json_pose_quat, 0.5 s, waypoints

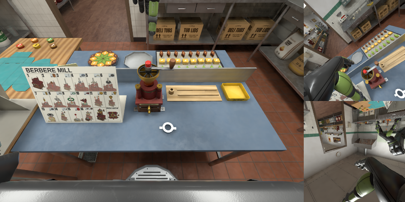R 440 -362 693, 69 -3 72, 31 91 -26, 96, tips 15 -12 123, 21 106 124, 4 106 125, -13 107 122, -28 104 102. L 427 -2 496, 0 0 -100, -100 0 0, 96, tips 15 12 123, 21 -106 124, 4 -106 125, -13 -107 122, -28 -104 102. Base. Head 0 54. Camera 95 -3 617, 58 0 -81, 0 -100 0
{"right": {"position": [0.440, -0.362, 0.693], "rotation": [0.906, -0.063, 0.369, -0.197], "gripper": 0.096, "thumb": [0.015, -0.012, 0.123], "index": [0.021, 0.106, 0.124], "middle": [0.004, 0.106, 0.125], "ring": [-0.013, 0.107, 0.122], "little": [-0.028, 0.104, 0.102]}, "left": {"position": [0.427, -0.002, 0.496], "rotation": [0.001, 0.708, -0.707, -0.001], "gripper": 0.096, "thumb": [0.015, 0.012, 0.123], "index": [0.021, -0.106, 0.124], "middle": [0.004, -0.106, 0.125], "ring": [-0.013, -0.107, 0.122], "little": [-0.028, -0.104, 0.102]}, "base": [0.000, 0.000, 0.000], "head": [0.002, 0.949]}

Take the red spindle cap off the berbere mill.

{"right": {"position": [0.501, -0.359, 0.518], "rotation": [0.554, 0.345, 0.745, 0.139]}}
